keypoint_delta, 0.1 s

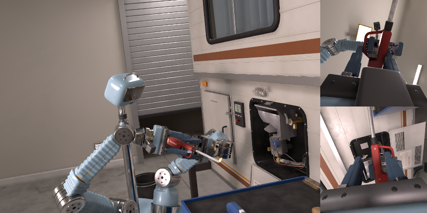R 55 307 1112, 94 32 11, -31 95 -4, 48. L 51 329 1136, -75 -26 -60, 31 -95 2, 47. Camera 1320, -2 14 99, 99 11 0

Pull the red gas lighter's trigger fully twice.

R508502484500501503499501504 L502501498501510495507492495
